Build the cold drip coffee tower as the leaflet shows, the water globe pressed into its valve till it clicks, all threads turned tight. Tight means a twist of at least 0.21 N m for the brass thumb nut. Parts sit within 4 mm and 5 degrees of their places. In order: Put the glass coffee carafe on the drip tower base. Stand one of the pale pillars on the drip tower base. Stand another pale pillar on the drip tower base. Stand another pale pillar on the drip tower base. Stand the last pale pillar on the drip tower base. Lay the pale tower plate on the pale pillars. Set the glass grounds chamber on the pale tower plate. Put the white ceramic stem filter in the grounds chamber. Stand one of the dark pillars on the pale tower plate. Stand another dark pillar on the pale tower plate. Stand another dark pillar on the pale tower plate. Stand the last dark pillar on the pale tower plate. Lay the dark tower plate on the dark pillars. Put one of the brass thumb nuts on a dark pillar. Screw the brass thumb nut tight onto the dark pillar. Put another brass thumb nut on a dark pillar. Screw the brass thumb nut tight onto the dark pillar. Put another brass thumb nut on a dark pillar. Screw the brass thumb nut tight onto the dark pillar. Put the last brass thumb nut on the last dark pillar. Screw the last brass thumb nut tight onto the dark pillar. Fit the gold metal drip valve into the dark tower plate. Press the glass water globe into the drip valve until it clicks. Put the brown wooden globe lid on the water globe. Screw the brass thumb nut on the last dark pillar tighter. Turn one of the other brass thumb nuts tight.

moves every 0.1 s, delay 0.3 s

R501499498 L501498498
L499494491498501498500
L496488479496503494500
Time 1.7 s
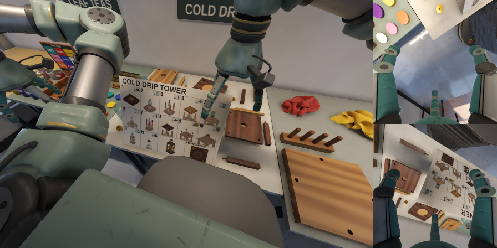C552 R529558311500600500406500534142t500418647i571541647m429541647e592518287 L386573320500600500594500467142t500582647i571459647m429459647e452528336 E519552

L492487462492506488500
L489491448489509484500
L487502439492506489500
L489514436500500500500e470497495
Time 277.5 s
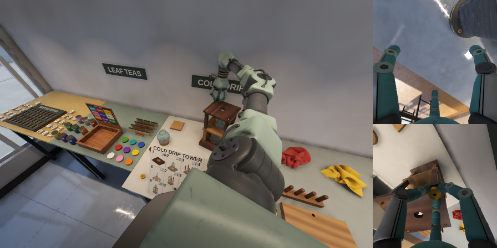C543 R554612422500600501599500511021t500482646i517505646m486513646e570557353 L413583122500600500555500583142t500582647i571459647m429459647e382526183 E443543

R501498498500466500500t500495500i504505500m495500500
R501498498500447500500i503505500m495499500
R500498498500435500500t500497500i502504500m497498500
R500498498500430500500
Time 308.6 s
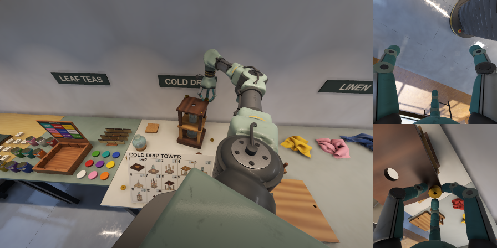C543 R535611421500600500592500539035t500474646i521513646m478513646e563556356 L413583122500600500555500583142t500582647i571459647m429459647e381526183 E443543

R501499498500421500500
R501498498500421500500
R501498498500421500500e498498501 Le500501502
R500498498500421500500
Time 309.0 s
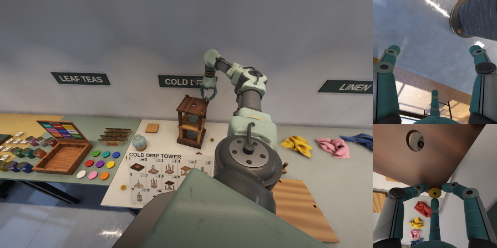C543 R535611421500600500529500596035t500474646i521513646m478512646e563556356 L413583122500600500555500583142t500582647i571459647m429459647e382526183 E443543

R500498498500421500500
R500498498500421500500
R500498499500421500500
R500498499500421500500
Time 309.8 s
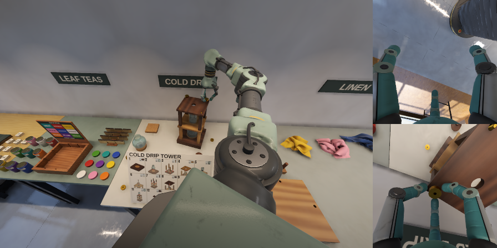C543 R535610421500600500400500510035t500474646i521513646m478512646e563556356 L413583122500600500555500583142t500582647i571459647m429459647e382526183 E443543

R500498498500421500500
R500498498500421500500
R500498499500421500500
R500498499500421500500e499500501
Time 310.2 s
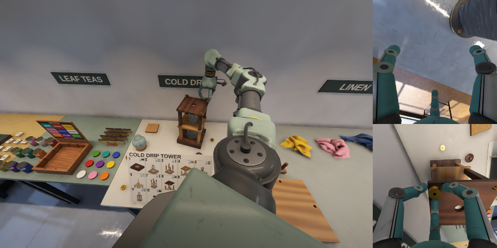C543 R536611421500600499429500429035t500474646i521513646m478512646e563557356 L413583122500600500555500583142t500582647i571459647m429459647e382526183 E443543

R500498498500421500500t500505500i497498500m504498500
R500498498500421501500
R501498498500434501500t500505500
R501498498500458500500t500505500i497498500m504498500
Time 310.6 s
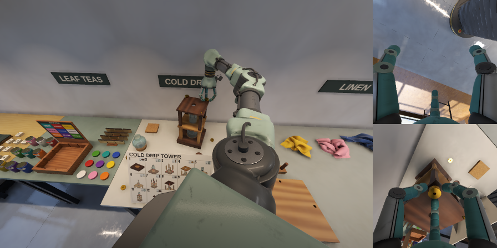C543 R535611421500600499510499401035t500474646i521513646m478512646e562557356 L413583122500600500555500583142t500582647i571459647m429459647e382526183 E443543

Rt500505500i497498500m504498500
R500498498500494500500t500499500i497498500m501499500
R500499498500513500500t500502499i499500499m501499499
R500499498500538500500t500505498i495497498m506497498
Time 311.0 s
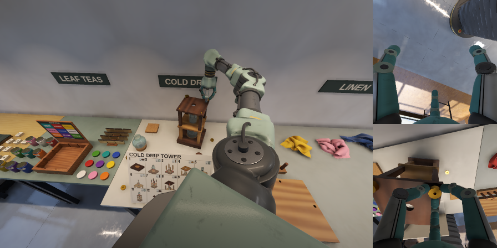C543 R535611421500600499575500434026t500479647i518511646m482510646e563557356 L413583122500600500555500583142t500582647i571459647m429459647e382526183 E443543

R500499499500560500500t500509497i491495496m510495496
R501498499500572500500t500507497i492496497m508495496
R501498498501577500500i492497497
R501498498501579500500
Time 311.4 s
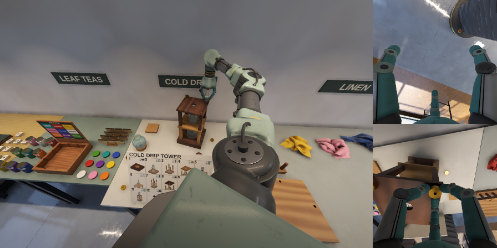C543 R535611421500600499569499428024t500480647i518510646m483510646e563557356 L413583122500600500555500583142t500582647i571459647m429459647e382526183 E443543

R501498498500579500500t500507497i491497496m507494496
R501498498500579500500t500508497i490496496m508494496
R500498498500579500500t500509496i489496495m509493495
R500498498500580500500e499496501 Le500501502
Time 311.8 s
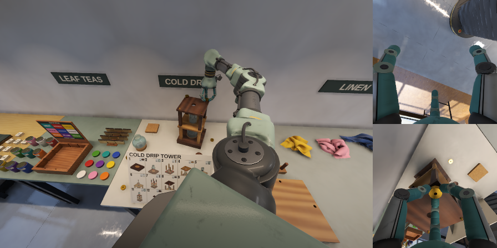C543 R535611421500600500494500400022t500481646i518509646m484510646e563557356 L413583122500600500555500583142t500582647i571459647m429459647e382526183 E443543

R500498498500580500500
R500498498500580500500
R500498498500579500500
R500498498500579500500
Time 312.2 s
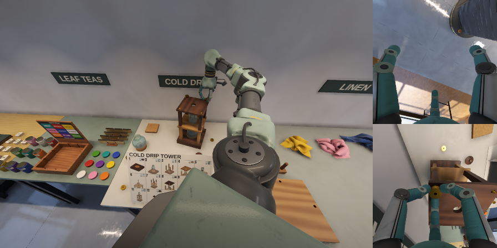C543 R535611421500600500419500441022t500482646i517509646m484510646e563557356 L413583122500600500555500583142t500582647i571459647m429459647e382526183 E443543

R500498499500580500500
R500498499500580500500
R500498498500580500500
R500498498500579500500
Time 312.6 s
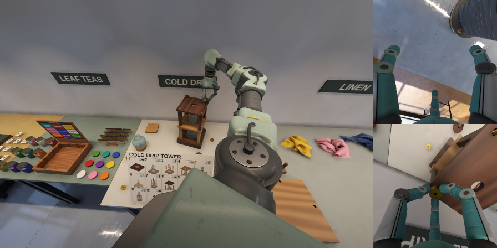C543 R535611421500600500403500525022t500482646i517509646m484510646e563556356 L413583122500600500555500583142t500582647i571459647m429459647e381526183 E443543

R501498498500579500500
R501498498500580500500
R501498498500580500500
R500498498500580500500
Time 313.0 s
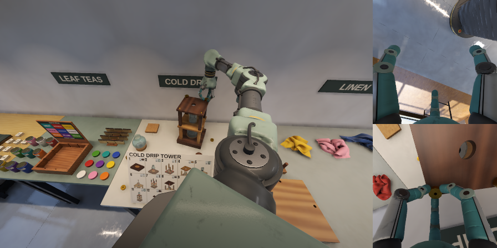C543 R535611421500600500459500591022t500482646i517509646m484510646e563556356 L413583122500600500555500583142t500582647i571459647m429459647e382526183 E443543

R500498498500579500500
R500498498500579500500
R501498499500580500500
R501498499500580500500
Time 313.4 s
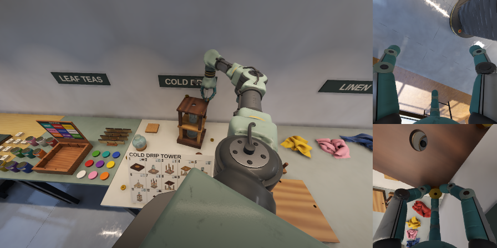C543 R535611421500600500544500590022t500482646i517510646m484510646e563556356 L413583122500600500555500583142t500582647i571459647m429459647e382526183 E443543

R501498498500567499500e497496501 Le500501502
R501498498500543499500
Rt500507497i490497496m508494496
Rt500505498i492498497m506495497
